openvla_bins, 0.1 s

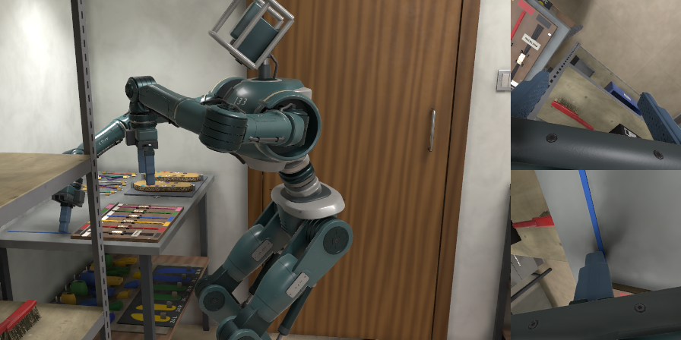R -558 170 1570, -5 96 -26, 9 26 96, 0. L -269 10 1335, 0 97 26, 34 24 -91, 110. Base. Camera 582, 0 -97 -26

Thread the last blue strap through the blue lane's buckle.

128 125 128 130 128 128 1 128 128 128 128 128 128 255 128 128 128
